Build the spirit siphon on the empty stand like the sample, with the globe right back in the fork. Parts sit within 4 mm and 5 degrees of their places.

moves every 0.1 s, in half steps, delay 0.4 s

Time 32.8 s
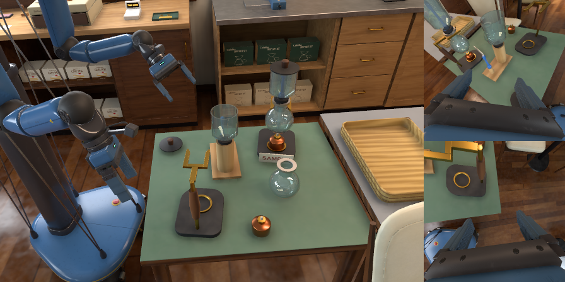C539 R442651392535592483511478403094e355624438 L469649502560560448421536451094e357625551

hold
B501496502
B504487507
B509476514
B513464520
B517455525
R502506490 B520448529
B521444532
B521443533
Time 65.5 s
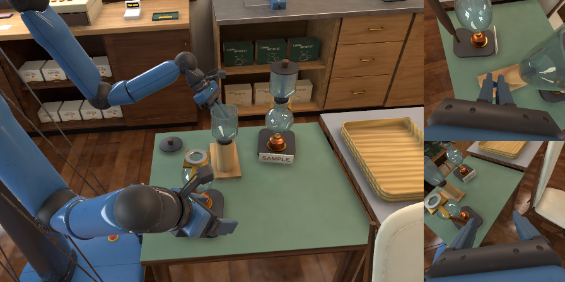C539 R497642361552571548568500427080e408642367 L505668485553581475459500409012e398646497

R500496500 L500496500
R500484500e500486500 L500486500e498486500
R500470500e500468500 L500470500e498470498
R498458500e500458500 L498456500e498460500
R498448500e504456497 L498448500e502458500
R498448500e504456497 L500450500e502458500
R500454500e502458500 L500454500e500458500
R500462500e500460500 L500460500e498460500
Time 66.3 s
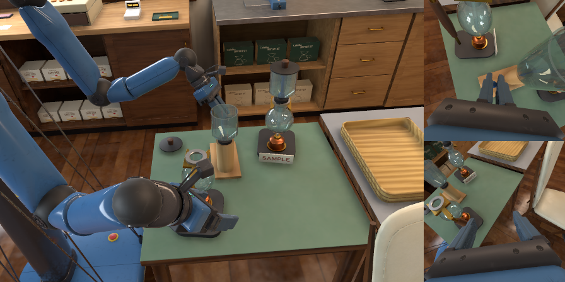C539 R497637361552571548568500427080e409639367 L505664485553581476459500409012e398643497

R500462500e500460500 L500460500e498462500
R500462500e500460500 L500462500e498462500
R498460500e500460500 L500462500e498460498
R498464500e498460500 L498464500e496460499
R500472500e495462503 L498470500e494460499
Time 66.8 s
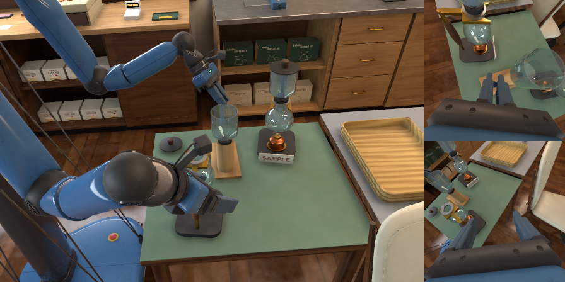C539 R497624361552571548568500427080e409627367 L505651485553581476459500409012e399631497

R500484500e496476503 L500484500e496476499
hold
hold
hold
hold
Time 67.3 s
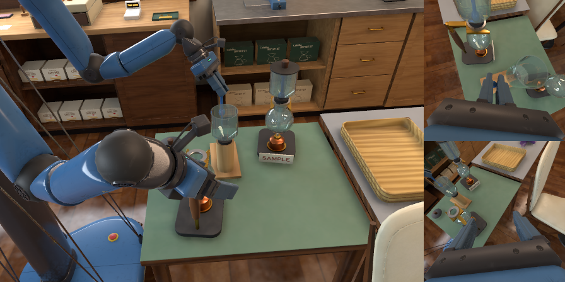C539 R497615361552571548568500427080e409616367 L505641485553581476459500409012e398620497

L499472496
L501444494
L502424489500502500500
L501412485500504500500
L502404481500506500500
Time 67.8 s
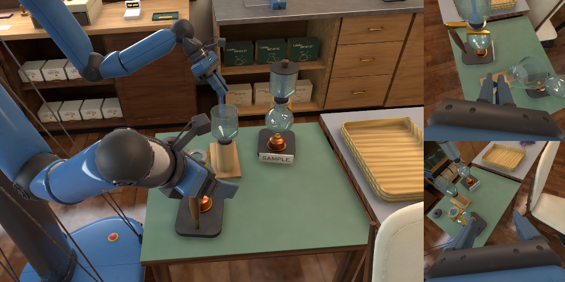C539 R497615361552571548568500427080e409615367 L505641485553581476459500409012e398619497

L503406477500508500500
L502410469500512500500
L501420455500518500500
L500448433500522500500
L500480418500522500500
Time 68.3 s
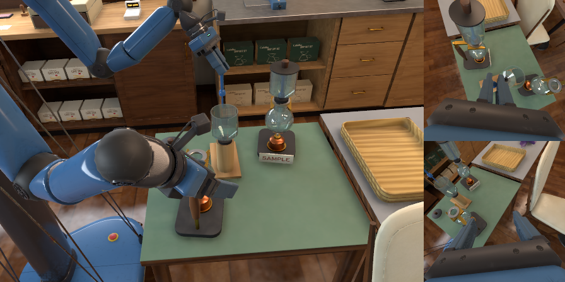C539 R497615361552571548568500427080e408615367 L506618481553581474456500410012e407616496

L500502429500516500500
L499510447500510500500
L501508473500506500500
L501502494
hold
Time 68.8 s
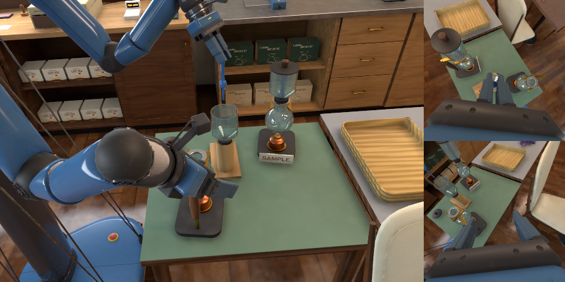C539 R497615361552571548568500427080e409615367 L506604464548581465441500419012e418609492

hold
hold
hold
L500528498
L500560500
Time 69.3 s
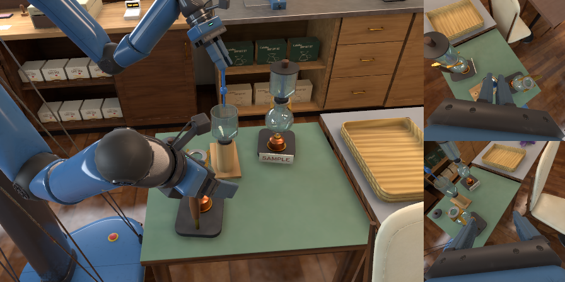C539 R497614361552571548568500427080e409615367 L506606459546581464438500422012e418609489

L498578500
L498582502
L500586500
L500586500
L498584500
